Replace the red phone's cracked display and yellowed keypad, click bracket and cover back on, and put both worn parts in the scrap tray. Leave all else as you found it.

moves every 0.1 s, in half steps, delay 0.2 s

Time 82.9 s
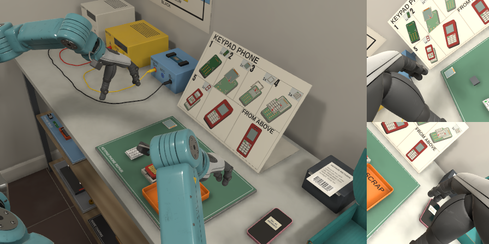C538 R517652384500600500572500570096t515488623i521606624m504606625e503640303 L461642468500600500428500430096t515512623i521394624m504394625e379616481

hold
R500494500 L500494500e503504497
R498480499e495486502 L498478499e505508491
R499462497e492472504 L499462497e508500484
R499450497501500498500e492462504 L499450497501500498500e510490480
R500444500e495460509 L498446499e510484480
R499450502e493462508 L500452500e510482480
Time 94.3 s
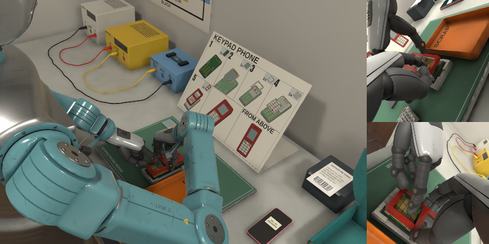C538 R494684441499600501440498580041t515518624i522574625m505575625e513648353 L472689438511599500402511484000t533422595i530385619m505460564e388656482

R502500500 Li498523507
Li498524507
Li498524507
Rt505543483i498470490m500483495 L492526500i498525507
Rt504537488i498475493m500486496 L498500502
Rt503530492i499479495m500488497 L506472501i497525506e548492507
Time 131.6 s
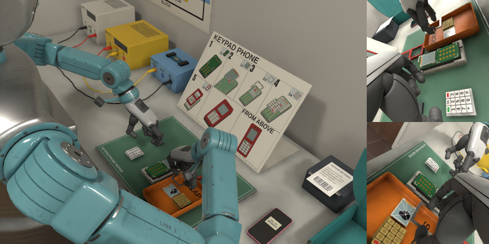C538 R504684427498600498440501580023t516520608i517571608m506545563e517645341 L475684462496600493415501552031t516485607i516422607m506456574e390629504

R473510576500500502500 L466492523500550500500
R483514547 L478496514500532500500
R494520519 L493498505500514502500
R500516502 L500500500500504502500
L500500498
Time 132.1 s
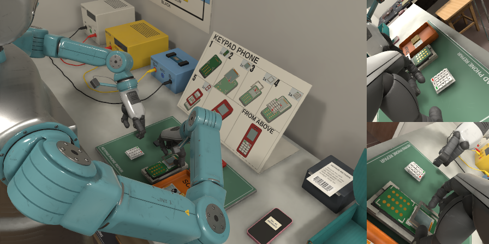C538 R498687444497600497440500580023t516520608i517571608m506545563e513646358 L467682467494600494440501580031t516485607i516422607m506456574e389626505

hold
hold
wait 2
R500502500498500498500
R500504500497500497500
R500504500
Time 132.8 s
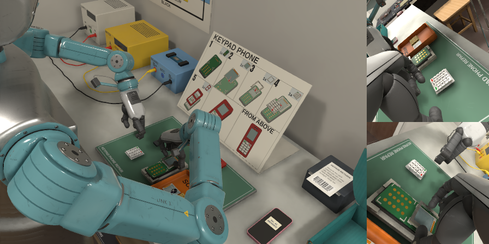C538 R498688444497600497440501580023t516520608i517571608m506545563e513646357 L467682467493600494440501580031t516485607i516422607m506456574e389626505

R500506500
R500508500
R500508500
hold
hold
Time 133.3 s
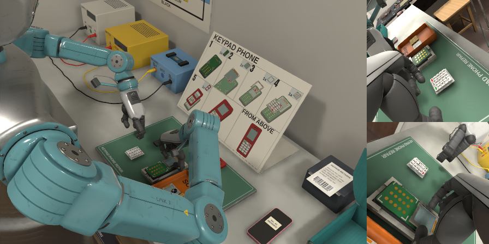C538 R498689444498600496440502580023t517520608i517571608m506545563e513647358 L467682467493600494440501580031t516485607i516422607m506456574e389626505

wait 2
R500510500t499512496i502487495
R500518500t500518493i503482492
R500524498t500519493i503482492
R500528498
R500530498t501519493
R500532498
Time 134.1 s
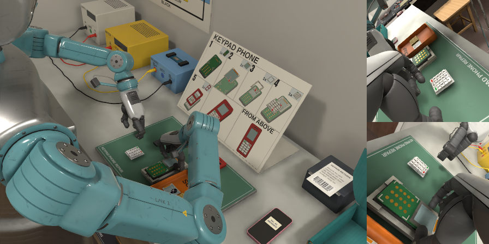C538 R498690444498600497440501580023t517520607i517571607m506545563e512647358 L467682467494600494440501580031t516485607i516422607m506456574e389626505

R500532498
R500530498
R500518498
R500504498
R500498498
